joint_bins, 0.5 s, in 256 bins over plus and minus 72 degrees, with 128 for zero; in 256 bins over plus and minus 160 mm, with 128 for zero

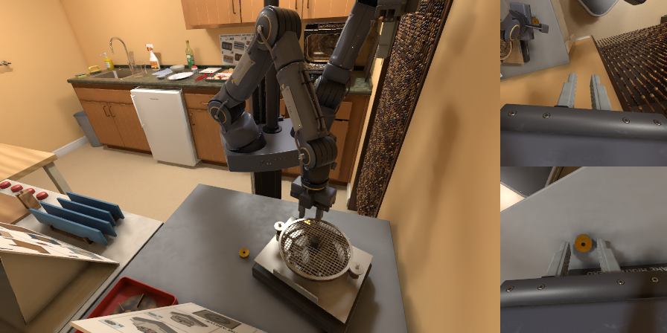R joints -44 58 -33 98 14 39 63, 459 -40 32, 0 0 -100, 79 61 0, 38. L joints -25 6 6 78 -19 105 66, 362 160 442, 0 0 -100, -61 79 0, 20. Torso joints 570. Base. Camera 884 -286 539, -82 15 -56, 22 97 -6

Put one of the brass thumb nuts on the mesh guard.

130 131 130 128 129 125 127 89 128 128 128 128 128 128 128 45 128 128 128 128
